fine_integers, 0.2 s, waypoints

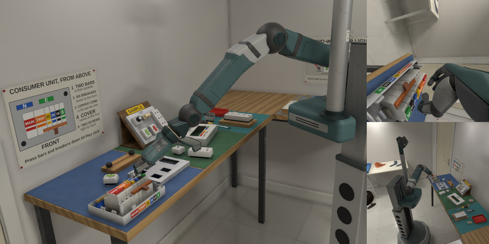R 143 763 116, 52 39 -76, -57 82 3, 13, tips 17 27 106, 17 67 108, 6 43 74. Base. Camera -817 1011 586, 88 -37 -31, -41 -91 -6
14284,76336,11595,-7210,23560,3105,1267,1716,2727,10635,1735,6680,10835,623,4309,7426,0,0,0

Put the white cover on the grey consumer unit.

14292,76349,11588,-7234,23571,3119,3681,1816,727,12335,1435,8980,12535,623,4322,7370,8,0,-2
